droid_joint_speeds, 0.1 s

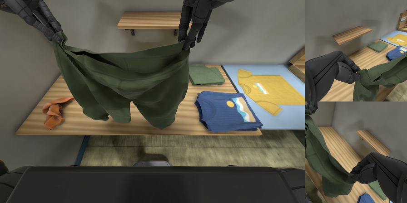R joints 154 44 -106 120 119 -69 62, 365 -70 528, -10 15 -98, 96 29 -5, 0, tips 8 35 104, 19 40 105, 4 48 106, -11 38 102, -24 40 92. L joints 124 75 -80 113 119 -81 45, 400 231 528, -16 -47 -87, -97 23 6, 0, tips 14 -31 105, 18 -42 105, 2 -42 106, -10 -38 102, -23 -40 91. Torso joints 783. Base. Head 0 55. Camera 125 1 642, 57 0 -82, 0 -100 0

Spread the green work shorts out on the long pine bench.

[0.06, -0.13, 0.07, 0.02, 0.10, 0.01, 0.16, 1.00, 0.000, 0.000, 0.000, 0.000, 0.000, 0.000, 0.000, 0.000, 0.000, 0.000, 0.000, 0.000, 0.000, 0.000, 0.000, 0.73, 0.10, -0.80, -0.11, 0.25, 0.00, -0.26, 1.00, 0.000, 0.000, 0.000, 0.000, 0.000, 0.000, 0.000, 0.000, 0.000, 0.000, 0.000, 0.000, 0.000, 0.000, 0.000, -0.003, 0.000, 0.000, 0.00, 0.00, 0.00]
